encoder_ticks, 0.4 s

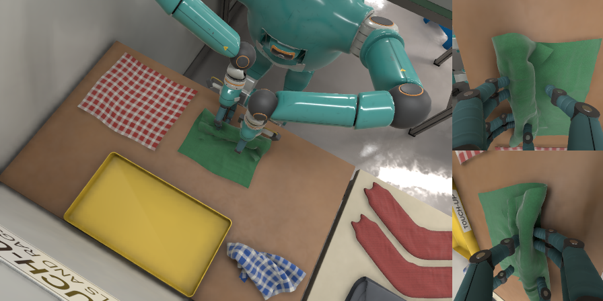R joints 151 53 -110 130 73 -64 -67, 479 -47 832, 49 5 -87, -87 1 -49, 17, tips 0 -18 145, 12 17 146, -12 17 146. L joints 145 53 -104 104 -68 69 74, 493 46 839, 3 -4 -100, 100 -1 3, 56, tips 0 37 146, 12 -36 147, -12 -36 146. Torso joints 311. Base. Camera 824 98 1669, -31 -10 -95, -49 87 7
3763,2654,798,3528,2874,1316,1288,17,0,-18,145,12,17,146,-12,17,146,3698,2648,865,3234,1273,2833,2886,56,0,37,146,12,-36,147,-12,-36,146,311,0,0,2048

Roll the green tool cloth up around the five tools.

3763,2654,797,3528,2874,1316,1288,17,0,-18,145,12,16,146,-12,16,146,3754,2665,818,3399,1047,2753,3103,56,0,37,146,12,-35,146,-12,-36,146,311,0,0,2048
